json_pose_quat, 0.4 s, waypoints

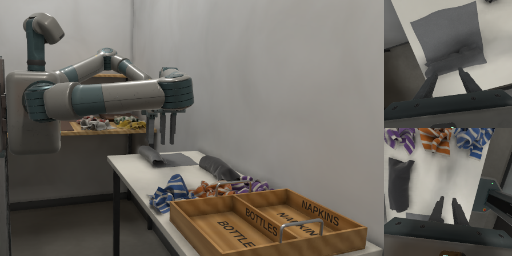R 528 -140 156, -1 0 -100, -100 1 1, 26. L 557 191 99, -2 0 -100, -15 -99 1, 67. Base. Camera 32 -1506 445, 40 90 -16, 92 -40 4
{"right": {"position": [0.528, -0.140, 0.156], "rotation": [0.002, 0.705, -0.709, -0.002], "gripper": 0.026}, "left": {"position": [0.557, 0.191, 0.099], "rotation": [0.003, 0.997, -0.075, -0.009], "gripper": 0.067}, "base": [0.000, 0.000, 0.000]}

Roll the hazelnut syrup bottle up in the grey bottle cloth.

{"right": {"position": [0.521, -0.157, 0.158], "rotation": [0.001, 0.705, -0.709, 0.000]}, "left": {"position": [0.552, 0.184, 0.093], "rotation": [0.002, 1.000, -0.017, 0.002], "gripper": 0.070}}
